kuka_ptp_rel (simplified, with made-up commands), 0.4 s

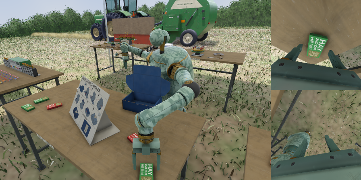R joints 150 97 -108 129 -138 146 -24, 356 -427 165, 1 -1 -100, 1 -100 1, 60. L joints 123 73 -121 62 -118 83 -143, 525 689 42, 10 29 -95, -94 34 1, 89. Torso joints 177. Base. Camera 680 1129 623, -24 -88 -42, -96 28 -4

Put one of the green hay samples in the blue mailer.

L: PTP_REL {A1 -5.57, A2 -2.39, A3 1.11, A4 -6.14, A5 5.31, A6 -4.86, A7 -1.41}
L: GRIP(82.7)
